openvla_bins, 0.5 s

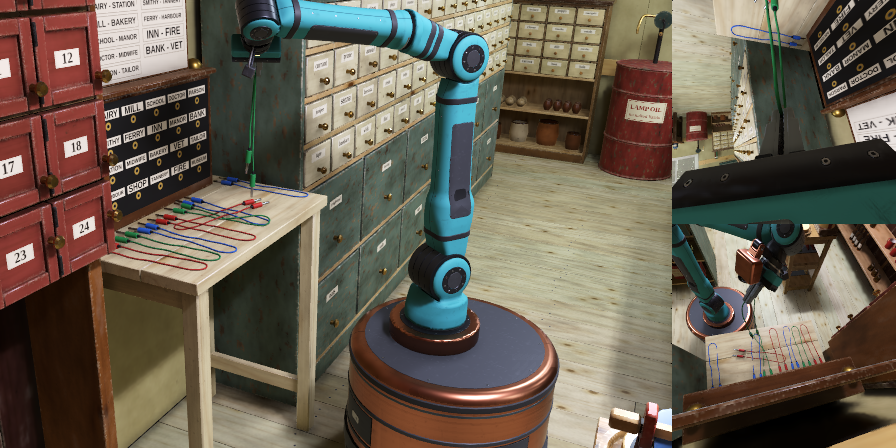R -195 -370 1713, -13 32 94, -99 2 -14, 3. Camera 678, 4 -93 -36

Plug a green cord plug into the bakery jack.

108 112 167 127 135 130 0
